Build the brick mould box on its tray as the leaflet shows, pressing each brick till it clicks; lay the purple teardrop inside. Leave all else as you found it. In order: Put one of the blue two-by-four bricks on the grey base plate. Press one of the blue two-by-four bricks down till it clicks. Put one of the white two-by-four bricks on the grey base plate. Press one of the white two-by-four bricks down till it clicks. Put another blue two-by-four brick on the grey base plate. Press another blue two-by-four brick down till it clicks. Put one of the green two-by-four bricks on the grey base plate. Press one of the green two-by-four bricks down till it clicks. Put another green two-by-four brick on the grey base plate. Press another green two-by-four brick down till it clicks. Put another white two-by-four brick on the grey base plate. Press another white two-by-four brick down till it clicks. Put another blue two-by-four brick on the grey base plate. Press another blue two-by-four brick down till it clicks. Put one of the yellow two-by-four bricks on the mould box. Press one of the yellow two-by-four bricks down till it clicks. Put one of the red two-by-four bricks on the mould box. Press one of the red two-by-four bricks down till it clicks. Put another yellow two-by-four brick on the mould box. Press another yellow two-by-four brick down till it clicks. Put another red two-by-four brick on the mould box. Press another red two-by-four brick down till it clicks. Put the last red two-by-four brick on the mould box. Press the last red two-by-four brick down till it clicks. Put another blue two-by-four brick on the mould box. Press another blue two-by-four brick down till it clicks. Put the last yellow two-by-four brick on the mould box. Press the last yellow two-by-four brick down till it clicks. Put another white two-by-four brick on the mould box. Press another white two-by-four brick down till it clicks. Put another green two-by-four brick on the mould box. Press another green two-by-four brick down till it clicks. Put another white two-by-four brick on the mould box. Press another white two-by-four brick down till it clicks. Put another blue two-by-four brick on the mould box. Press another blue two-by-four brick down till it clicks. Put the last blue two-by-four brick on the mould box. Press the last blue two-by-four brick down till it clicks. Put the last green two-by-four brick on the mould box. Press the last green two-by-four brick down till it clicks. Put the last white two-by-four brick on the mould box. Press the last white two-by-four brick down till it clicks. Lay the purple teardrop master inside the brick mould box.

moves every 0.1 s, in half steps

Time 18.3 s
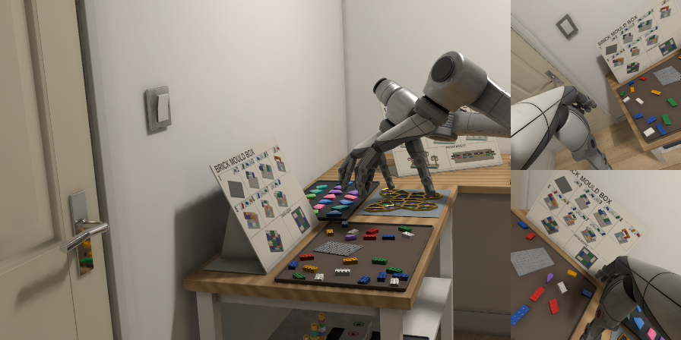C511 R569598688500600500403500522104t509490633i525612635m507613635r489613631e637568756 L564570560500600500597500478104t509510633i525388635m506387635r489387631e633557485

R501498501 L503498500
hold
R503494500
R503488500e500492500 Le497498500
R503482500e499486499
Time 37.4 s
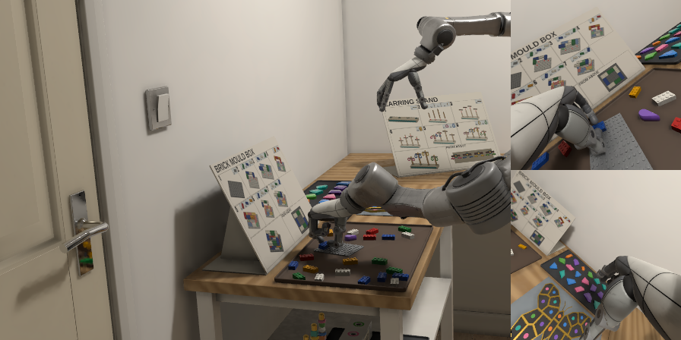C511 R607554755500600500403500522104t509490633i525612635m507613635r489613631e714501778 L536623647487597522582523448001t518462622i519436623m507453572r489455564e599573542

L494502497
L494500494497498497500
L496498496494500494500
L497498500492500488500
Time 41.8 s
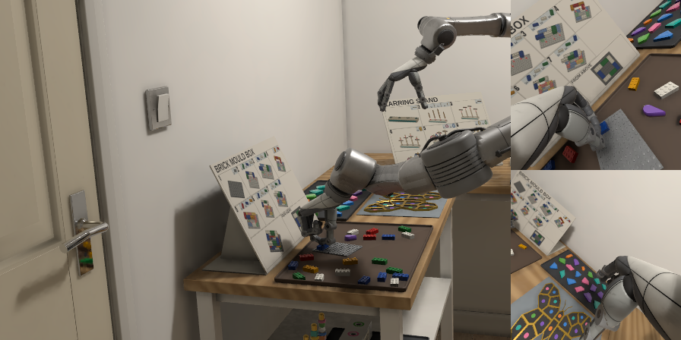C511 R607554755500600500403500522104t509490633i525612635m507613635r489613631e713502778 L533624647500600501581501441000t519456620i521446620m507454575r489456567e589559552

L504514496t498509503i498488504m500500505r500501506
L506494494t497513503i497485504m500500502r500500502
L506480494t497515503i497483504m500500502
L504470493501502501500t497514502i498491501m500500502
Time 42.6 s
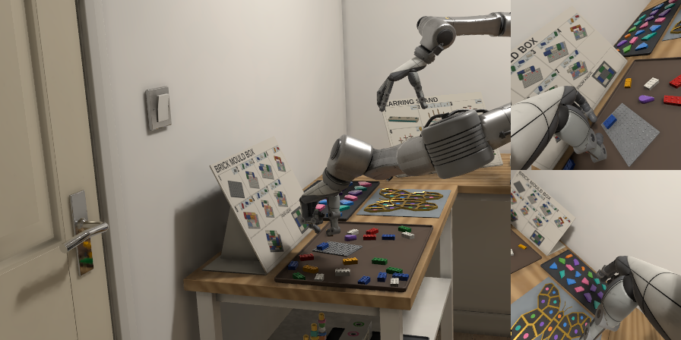C511 R607554755500600500403500522104t509490633i525612635m507613635r489613631e714501778 L534614638499600500563500422012t516470623i518430624m507454580r489457571e588548542

L511478407500560500500
L509486403500562497500t500499500
L512496403500560497500
L512500406501560499500
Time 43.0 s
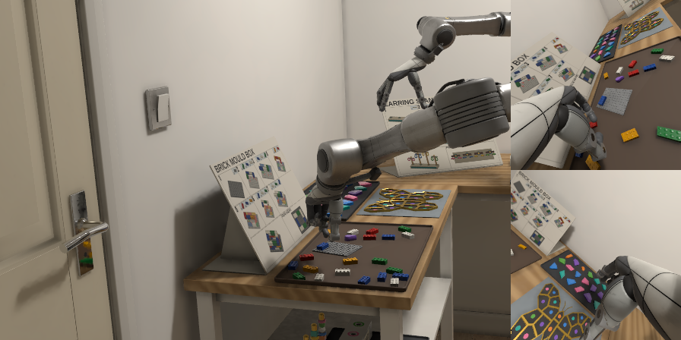C511 R607554755500600500403500522104t509490633i525612635m507613635r489613631e714501778 L536612619499600500525500403011t516469623i518430624m507454580r489457571e590532529

L511510410499558499500
L510516418500556497500
L510520435500546497500
L510520455501534499500
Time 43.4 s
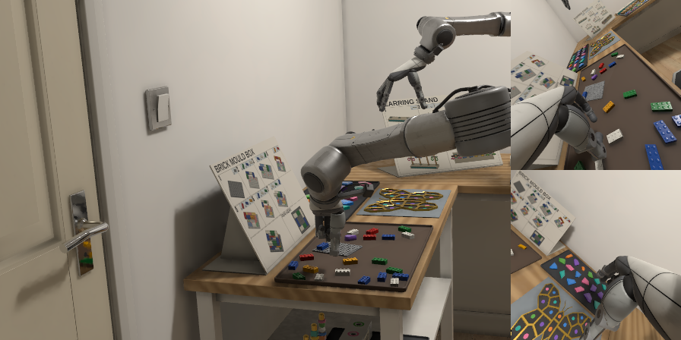C511 R607554755500600500403500522104t509490633i525612635m507613635r489613631e714501778 L538615604500600500490500401011t516469623i518430624m507454580r489457571e593535524

L505512476
L503504492499506499500
hold
L501498499
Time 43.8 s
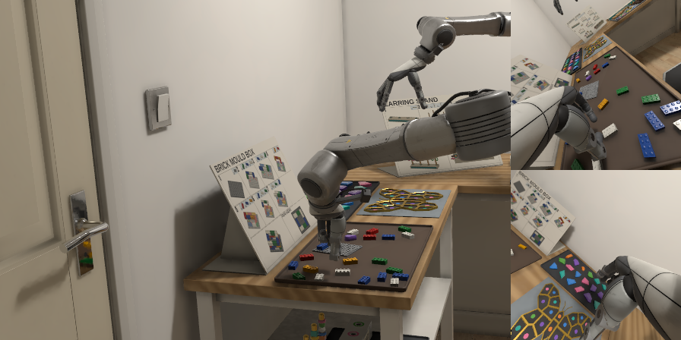C511 R607554755500600500403500522104t509490633i525612635m507613635r489613631e714501778 L538616602500600500485500401011t516469623i518430624m507454580r489457571e594537524

hold
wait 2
L511510497
L520522498500498500500
L521530496
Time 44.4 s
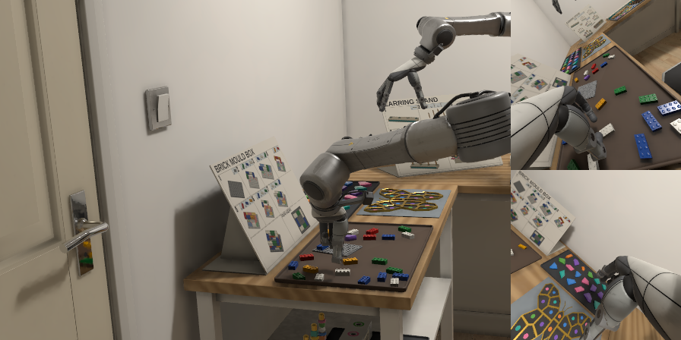C511 R607554755500600500403500522104t509490633i525612635m507613635r489613631e714501778 L540619602500600500485500401011t516469623i518430624m507454580r489457571e594538523

L516528496
L509526497
L503520497
L500510500
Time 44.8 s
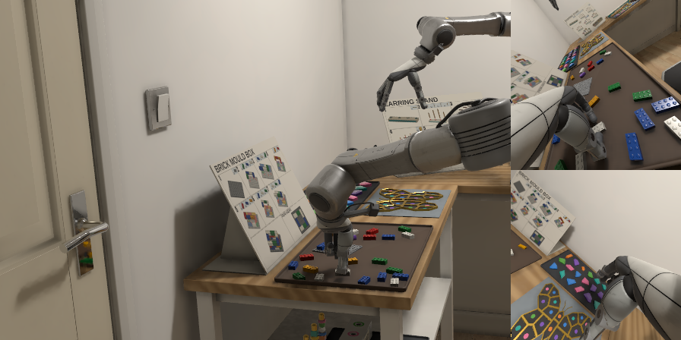C511 R607554755500600500403500522104t509490633i525612635m507613635r489613631e714501778 L542624601500600500486500401011t516469623i518430624m507454580r489457571e595541523

L501504499
hold
hold
hold
Lt501496500i501504500
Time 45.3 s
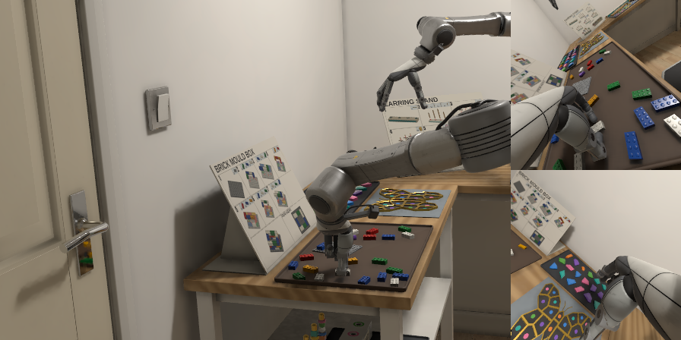C511 R607554755500600500403500522104t509490633i525612635m507613635r489613631e714501778 L542625601500600500485500401011t516469623i518430624m507454580r489457571e595542523

Lt501494500i501506500
Li501506500
Lt500497499i500503499m500499500
Lt501495499i501505498m500500497r500500498
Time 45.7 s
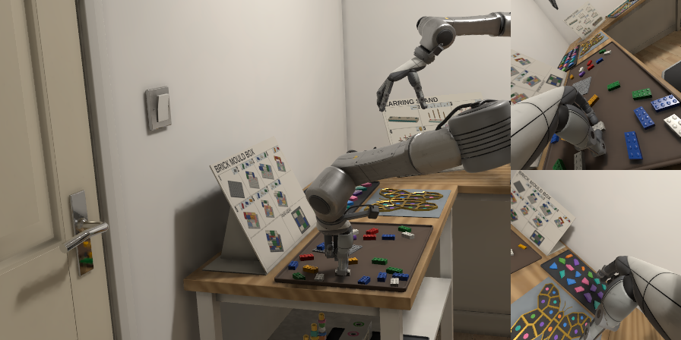C511 R607554755500600500403500522104t509490633i525612635m507613635r489613631e714501778 L542625601500600500486500401003t517464623i519435624m507453580r489457571e595542523

Lr500500497
L501496499t500496499m500500496r500500497
L503492500m500500497r500500497
L503482500t500495499i500504499m500500497r500500497
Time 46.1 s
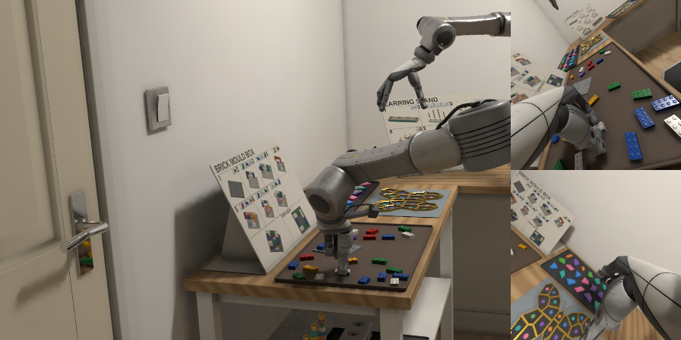C511 R607554755500600500403500522104t509490633i525612635m507613635r489613631e714501778 L542624602500600500486500401001t518462622i519437624m507453576r489456568e595541523

L501472499m500500497r500500497e497484500
L500460508500504500500m500500497r500499498e491480508
L499450528501512499500t500497498i500503498m500499498e481484526
L496450556503520497500i500503499e469494552
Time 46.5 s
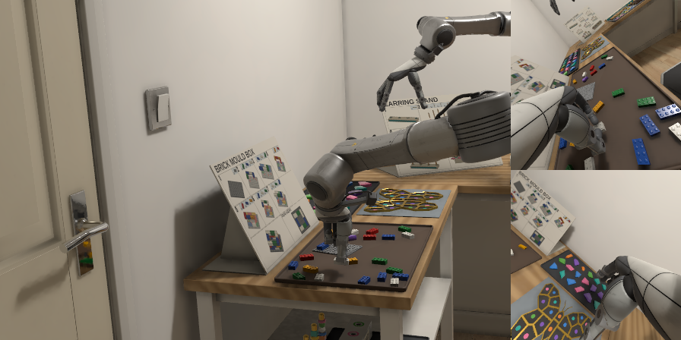C511 R607554755500600500403500522104t509490633i525612635m507613635r489613631e714500778 L542617604501600500482500402001t518462623i519437624m507453572r489456565e594537524

L494460583503526494500t500498499i500502499m500500501r500500501e460500580
L493476600502530493500m500500502r500500502e455512606
L493490609500530494500t500497499i501504498r500500501e457522623
L495510605502528496500e466526629
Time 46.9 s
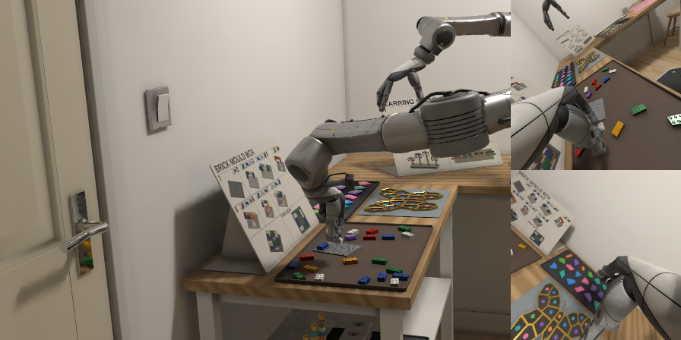C511 R607554755500600500403500522104t509490633i525612635m507613635r489613631e714501778 L540612624505600501463503407002t518462622i519436624m507453574r489456566e586539543

L495526596502528496500
L497534578502524496500
L499536554500518497500t500496499m500500499r500500499
L501528527500510500500
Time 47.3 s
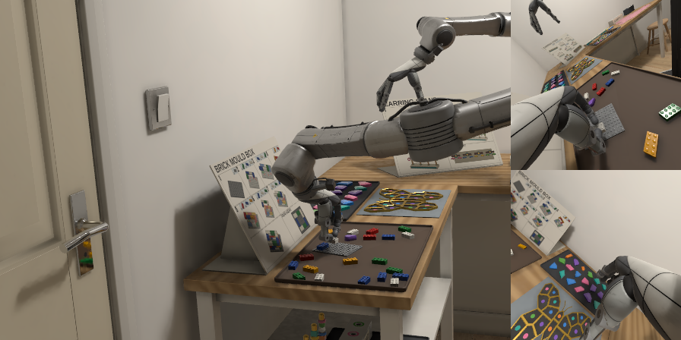C511 R607554755500600500403500522104t509490633i525612635m507613635r489613631e714501778 L539618640509600501448505415002t518462622i519437624m507452574r489456566e583545568

L503514509m500500498
Lr500499499
L502498496500500500500
Lm500500501
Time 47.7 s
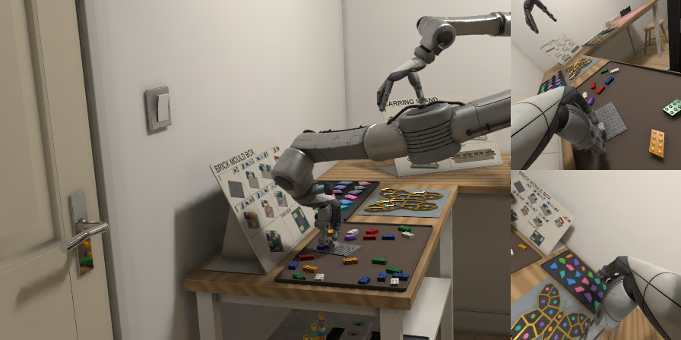C511 R607554755500600500403500522104t509490633i525612635m507613635r489613631e714500778 L539620642509600500446505416002t518462623i519437624m507452572r489455564e583546571

Lt500497499i500503499r500501501
Lt500497499
Lt500497499m500500501
Lt500497499m500500502r500500501
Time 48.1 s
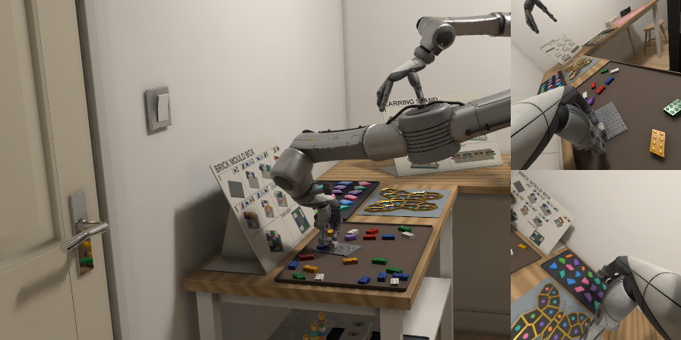C511 R607554755500600500403500522104t509490633i525612635m507613635r489613631e714501778 L539620642509600500446505416002t518462622i519437624m507453573r489456565e583546571

Lt500498499r500500502
L503498497499500501500t500498499i501502499
L507498499491498503500t500498499m500500502
L508500500484494504500r500500501
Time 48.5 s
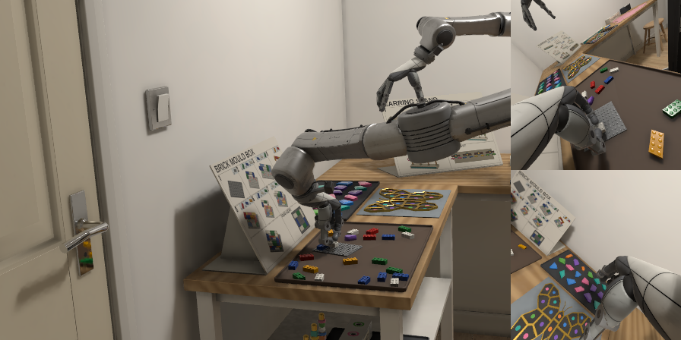C511 R607554755500600500403500522104t509490633i525612635m507613635r489613631e714501778 L539620642508600498446503416001t518462622i519437624m507453575r489456567e583546571

L507506502486494505500t500497499i500503498
L501510501490498507500t500496499i500504498m500500499r500500499
L498508504494500506500t500496499m500500497r500500498
L496506504t500496499r500499497
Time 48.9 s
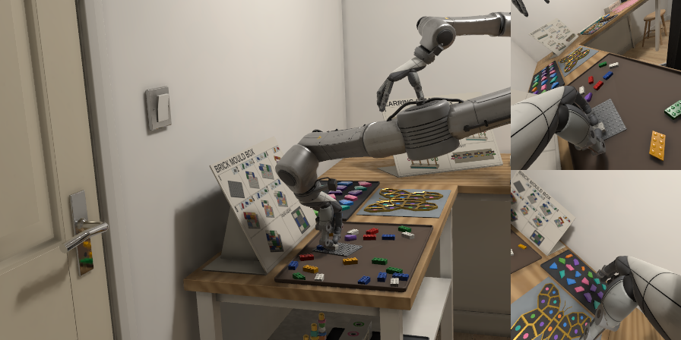C511 R607554755500600500403500522104t509490633i525612635m507613635r489613631e714501778 L539622642504599490448493415002t518462622i519436624m507453574r489456566e583545572

L497506503m500500497
L499506499t500495498
L499504496500500500500t500495499r500500499
L497502494
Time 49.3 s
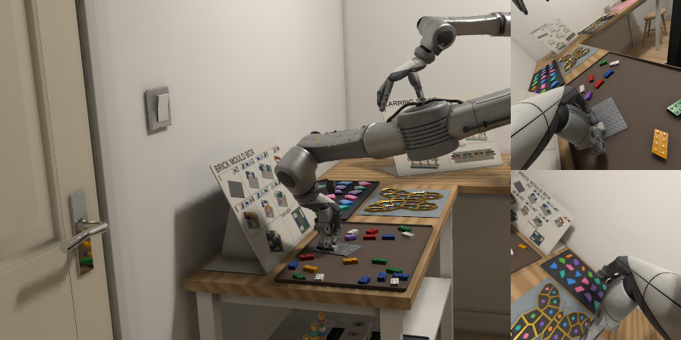C511 R607554755500600500403500522104t509490633i525612635m507613635r489613631e714501778 L539623643505599490448493415002t518462623i519436623m507453572r489455564e583546574

L497502491503500497500
L496502490507500496500
L497502491507500496500t500496498
Lt500497498i501503499m500500501r500500501
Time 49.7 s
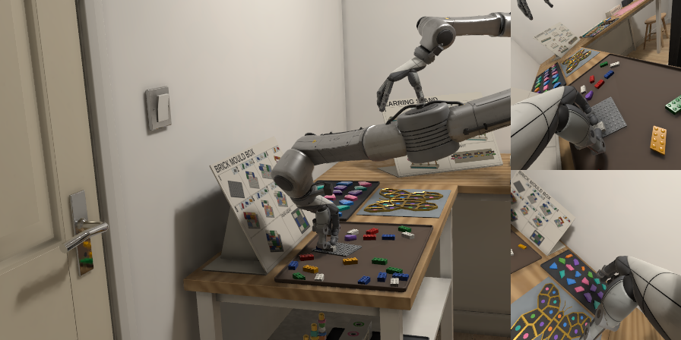C511 R607554755500600500403500522104t509490633i525612635m507613635r489613631e714501778 L538623642507600493448498414001t518462623i519436624m507453572r489455564e583547575

Lt500498499
Lt500497499m500500502r500501502
Lt500496499i500505499m500500501r500500501
Lt500496499m500500499r500500499
Lt500496499
Lt500496498
Lt500497499i501503499
Lt500499500i500501500
L502500496t500501500i500499500m500500501r500500501
L502498496
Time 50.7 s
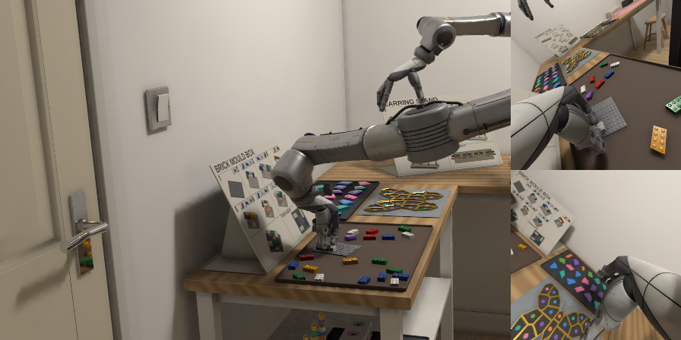C511 R607554755500600500403500522104t509490633i525612635m507613635r489613631e714501778 L538623642507600493448498414001t518462623i519436624m507453572r489455564e583547575

L502496496501502501500t500502500i500499500
L501490501507510507500i500499500
L501486507514516514500t499503500i499496500e497494489
L501488504511514512500i499497500m500500502r500501502
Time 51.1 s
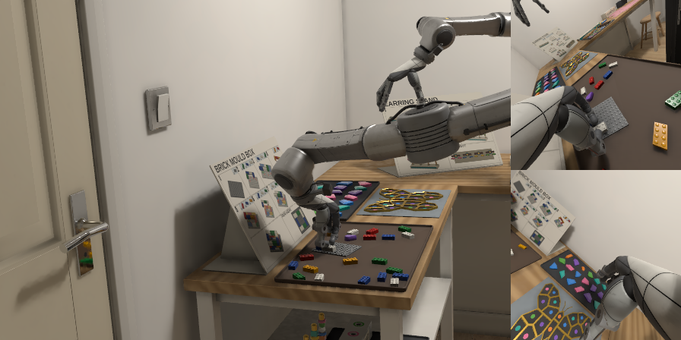C511 R607554755500600500403500522104t509490633i525612635m507613635r489613631e714501778 L537622643502600498443499418005t517464623i519434624m507453573r489455565e583546573

Lm500500504r500501504
Lm499500505r500501505
L503498500m499500504
Lr500500502
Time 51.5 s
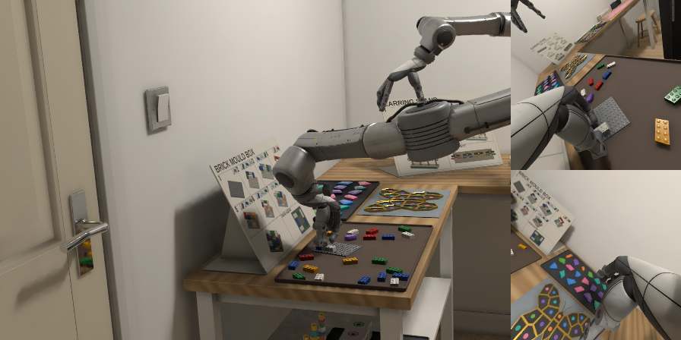C511 R607554755500600500403500522104t509490633i525612635m507613635r489613631e714501778 L537622643500600500441500419007t517466623i518432624m507453578r489456570e583546572

Lm500500502r500500501
Lr500500501
hold
L504498499
hold
L503498497
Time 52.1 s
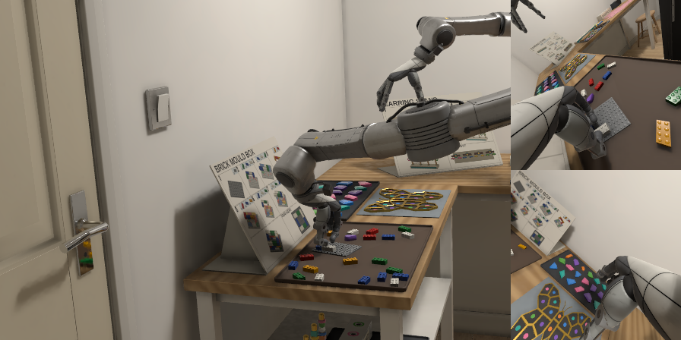C511 R607554755500600500403500522104t509490633i525612635m507613635r489613631e714501778 L537622644500600500441500419007t517466623i518432624m507453580r489456571e583545572

hold
Lt501496500i501504500
Lt501494500i501506500
hold
Lt501494500i500506500
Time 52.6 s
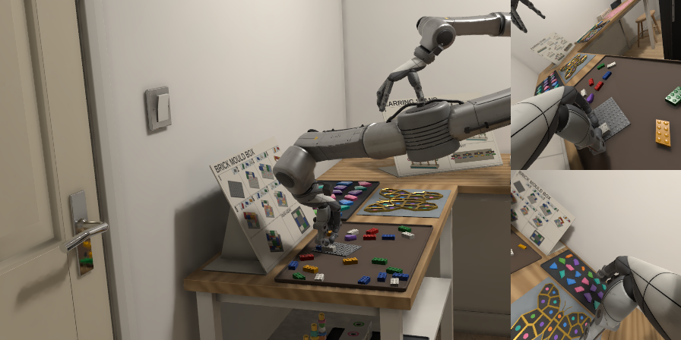C511 R607554755500600500403500522104t509490633i525612635m507613635r489613631e714501778 L537622644500600500441500419000t518460623i519437624m507453580r489456571e583546572

Lt501494500i500506500
Lt501494500i501506500
L503504497t500499499i500502499
L503512497t501493497i502508496m500500499r500500499
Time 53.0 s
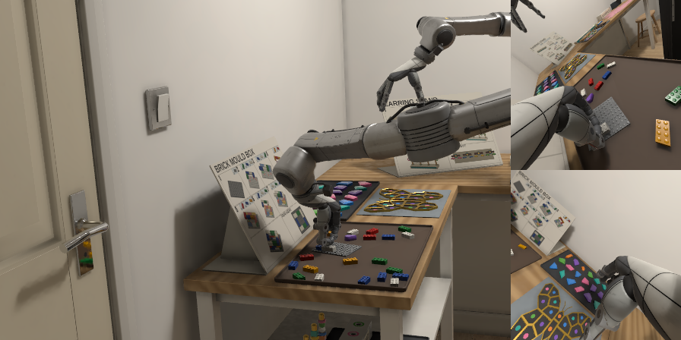C511 R607554755500600500403500522104t509490633i525612635m507613635r489613631e714501778 L537622643500600500441500419000t519456622i519441624m507453580r489456571e583546572

L503520497t502485493i503515491m500500497r500500497
L503524497t503477489i505522486m500500496
L502532496t502480491i504520488r500500497
L502534496t502481492m500500497r500500497
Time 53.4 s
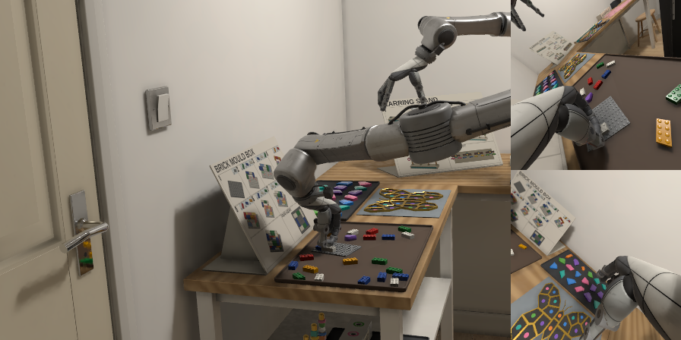C511 R608554755500600500403500522104t509490633i525612635m507613635r489613631e714501778 L537623644500600500441500419000t519454620i520443622m507453576r489456568e584547574

L500536494t502480492i504519489m500500497r500500497
Lt502479492i504519489m500500497r500500497
Lt502479492i504520489m500500497r500499497
Lt502478491i504521488m500500497r500499497
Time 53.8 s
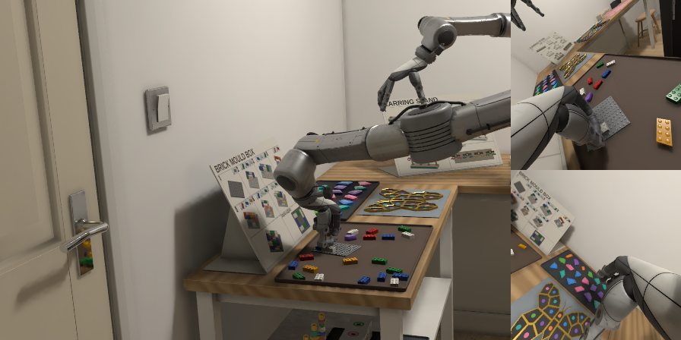C511 R608554755500600500403500522104t509490633i525612635m507613635r489613631e713501778 L537624644500600499441499419000t519454620i520444622m507453572r489456564e584547575

Lt502477491m500500497r500499497
L502524493t498508503i498493502m500502505r500501506
L503502494t498512503i498489502m500500505r500500508
L503486494t497515503i498487502m500500504
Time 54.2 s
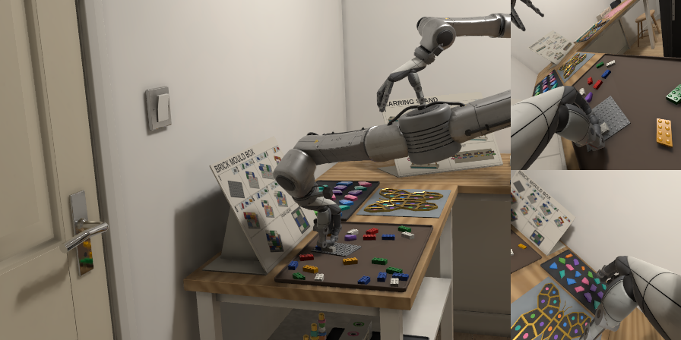C511 R607554755500600500403500522104t509490633i525612635m507613635r489613631e713502778 L537623644500600499441499419000t518458620i519436623m507454575r489456569e584547574

L502474493t497516503m500500502r500500504
L514460500503496500500t498511501m500501503e495476477
L532448511501490501500t500503500m500499505
L555450523501484501500t500499500
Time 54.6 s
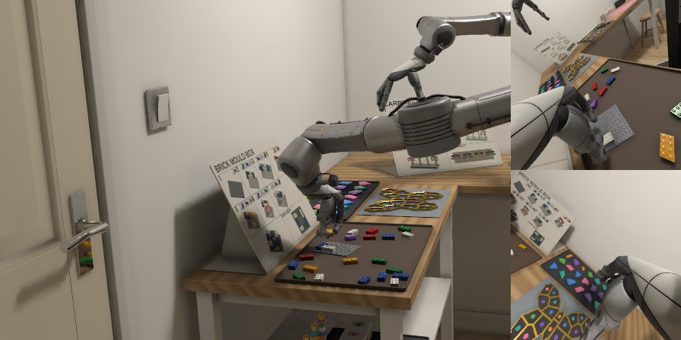C511 R607554755500600500403500522104t509490633i525612635m507613635r489613631e714500778 L541615645499600499445499417013t516471622i518430624m507454579r490456571e582543567

L576460533500478500500m500499502
L591476540501476499500
L598488545501476499500t500499500e501480469
L598502545501476499500e500486483
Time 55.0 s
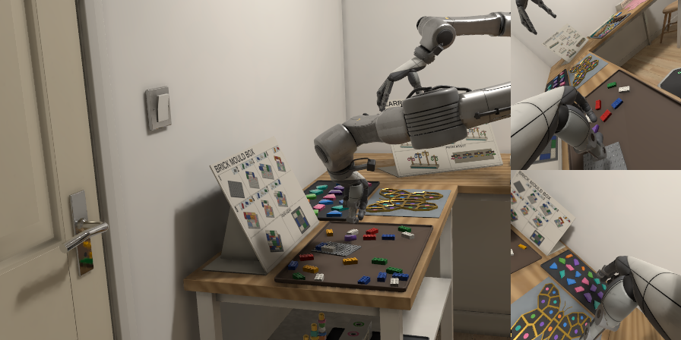C511 R607554755500600500403500522104t509490633i525612635m507613635r489613631e714501778 L559611654499600499460499409011t516469622i518430624m507453580r490456571e582537557

L592512542501476499500e499490496
L580520534503480500500
L559524524503486500500
L536520515501490499500
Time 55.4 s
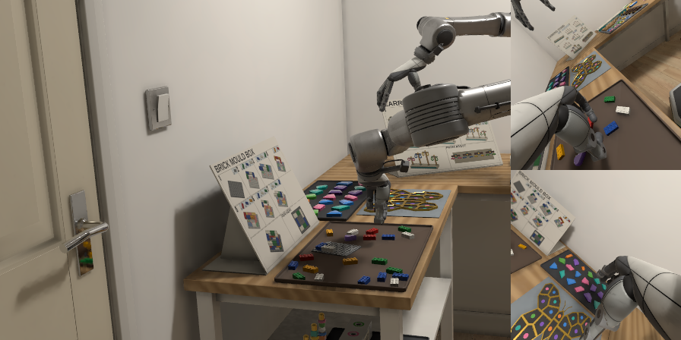C511 R607554755500600500403500522104t509490633i525612635m507613635r489613631e714501778 L574615661500600500472499404011t516469622i518430624m507453580r490456571e582536556

hold
L504502499
hold
hold
hold
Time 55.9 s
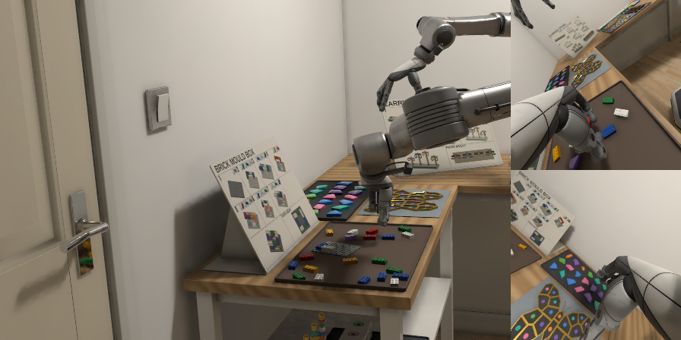C511 R607554755500600500403500522104t509490633i525612635m507613635r489613631e714501778 L575616661500600500473500404011t516469622i518430624m507453580r490456571e582537556

hold
hold
L501500499
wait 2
L500498497
hold
L503500497
L510510496
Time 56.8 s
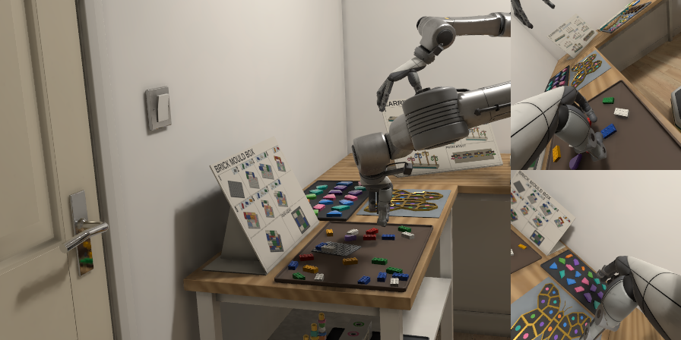C511 R607554755500600500403500522104t509490633i525612635m507613635r489613631e714501778 L575617661500600500473500404011t516469622i518430624m507453580r490456571e582538556

L516520496501502501500
L516528496
L513530496
L507526496
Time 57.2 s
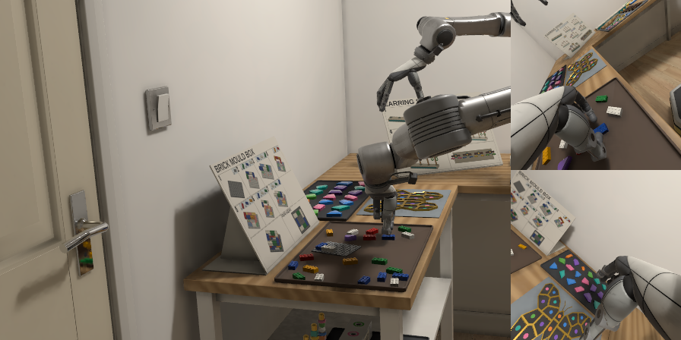C511 R607554755500600500403500522104t509490633i525612635m507613635r489613631e714501778 L577623661500600500472500404011t516469622i518430624m507453580r490456571e583541556

L503516497
L501510499
L501506499
hold
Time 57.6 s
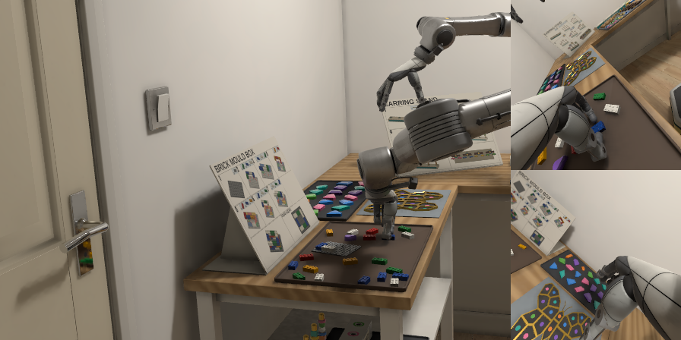C511 R607554755500600500403500522104t509490633i525612635m507613635r489613631e714501778 L577625661500600500472500404011t516469622i518430624m507453580r490456571e584543556

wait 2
Lt500496500i500503500
Lt501495500i501505500
Lt501495500
Lt500498500i500502500
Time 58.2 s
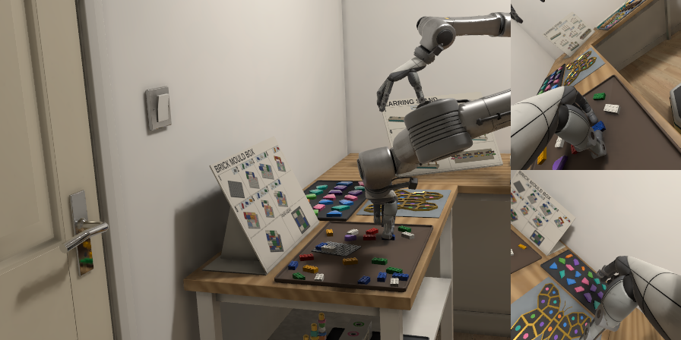C511 R607554755500600500403500522104t509490633i525612635m507613635r489613631e714501778 L577625661500600500472500404006t517465622i519434624m507453580r490456571e584543556

Lt500496499i500503499m500500499r500500499
Lt500498500i500501500m499500500r499500500
hold
Lt500497499i500503499m500500498r500500498
L503496497i500504498m500500496r500500497
L503490497t500496498
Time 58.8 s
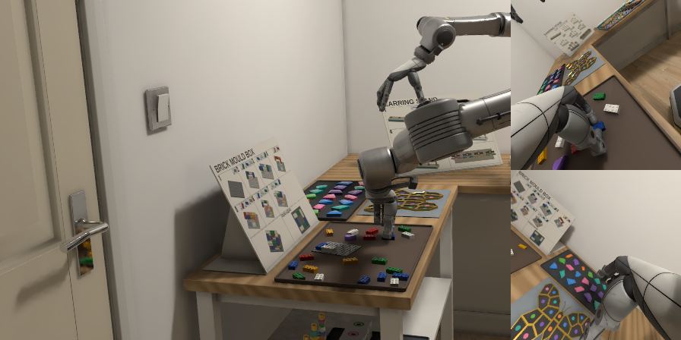C511 R607554755500600500403500522104t509490633i525612635m507613635r489613631e714501778 L577625661500600500472500404002t518462622i519436623m507453578r489456569e584543556

L501482499t500496499m500500497r500500497
L501472499m500500497r500500497
L493462490501502499500t500496499m500500497r500500497
L478450480500508497500t500496499m500500497r500499497
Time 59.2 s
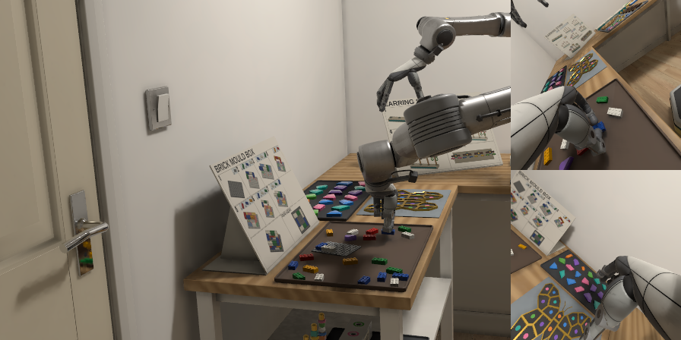C511 R607554755500600500403500522104t509490633i525612635m507613635r489613631e714501778 L577620660500600500472500404001t518462622i519436623m507453574r489456566e583540555

L456450465502514496500
L435458449500518494500
L421476437502520493500
L417490433502522493500e501512504
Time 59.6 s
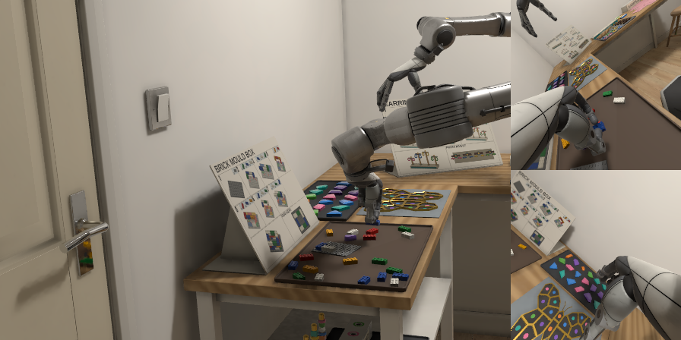C511 R607554755500600500403500522104t509490633i525612635m507613635r489613631e714501778 L564612651503600501461502408001t518462622i519436623m507453572r489455564e583537551

L420510433502520493500e500518517
L424524440500518494500e498530535
L440538452499516496500e499536542
L458540465497514497500
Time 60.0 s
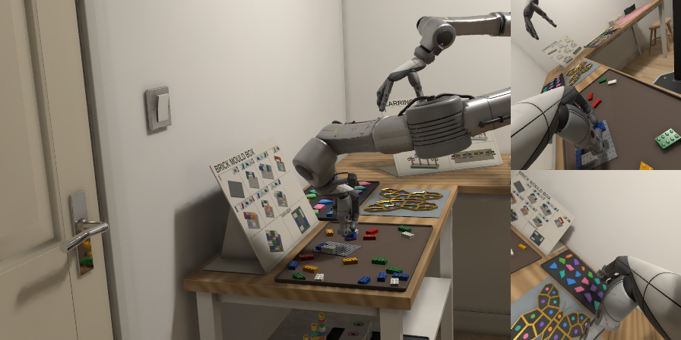C511 R607554755500600500403500522104t509490633i525612635m507613635r489613631e714501778 L549616639508600502449506414001t518462622i519436623m507453572r489455564e583542555

L478530480499508499500
hold
hold
L501498499
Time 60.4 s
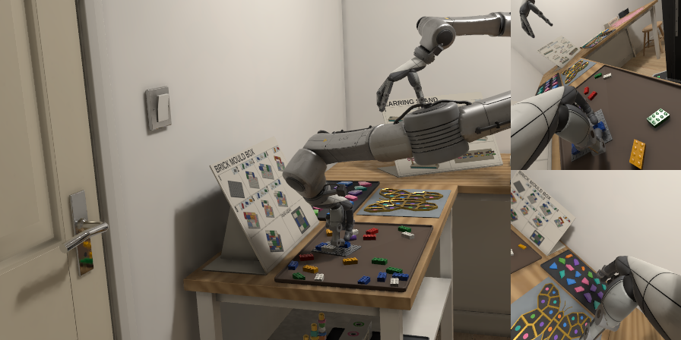C511 R607554755500600500403500522104t509490633i525612635m507613635r489613631e714500778 L546620637509600501446506416001t518462622i519436623m507453572r489455564e584545559

hold
hold
hold
hold
